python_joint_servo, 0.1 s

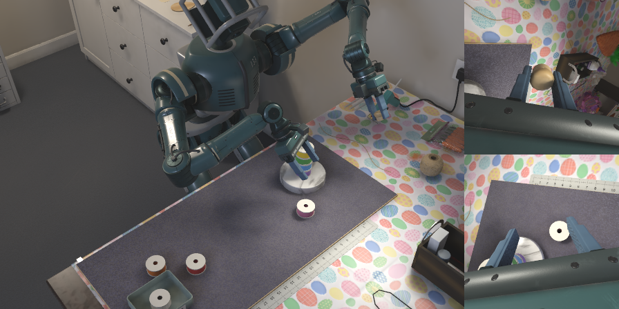R joints 84 33 -68 114 -119 86 54, 505 -55 173, 57 25 -78, 38 -92 -1, 76. L joints 140 47 -125 109 -89 62 148, 534 220 241, 61 -2 -79, 79 -2 61, 32. Torso joints 244. Base. Camera 1290 -956 1306, -58 45 -67, 64 77 -3
right.servo_j([1.465, 0.578, -1.191, 1.990, -2.071, 1.504, 0.937])
right.gripper.move(0.076)
left.servo_j([2.441, 0.821, -2.184, 1.903, -1.560, 1.075, 2.576])
left.gripper.move(0.032)
torso.move(0.244)
base.move(0.000, 0.000, 0.000)

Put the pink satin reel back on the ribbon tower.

right.servo_j([1.388, 0.611, -1.236, 1.958, -2.159, 1.442, 0.935])
left.gripper.move(0.021)
